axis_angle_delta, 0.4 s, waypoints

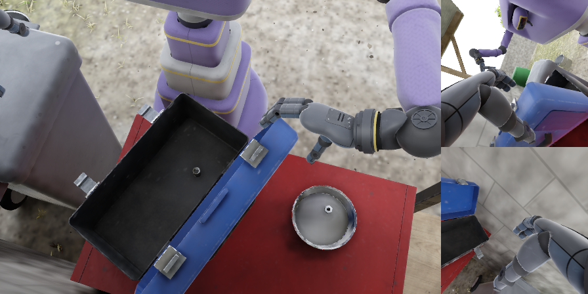R 570 -52 474, 0 0 -100, 100 0 0, 83, tips 17 -11 104, 26 92 107, 7 92 107. L 528 384 344, 33 -49 -81, 32 86 -39, 83, tips 16 11 104, 26 -92 107, 7 -92 107. Camera 778 362 954, -31 -14 -94, -29 96 -4

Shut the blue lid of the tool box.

right position: 0.0 0.0 0.0; rotation: 0.68 -0.73 0.10 0.1
left position: -0.7 -1.8 -4.4; rotation: 0.44 -0.90 -0.04 0.5; thumb: 0.0 0.0 0.0; index: 0.0 0.0 0.0; middle: 0.0 0.0 0.0
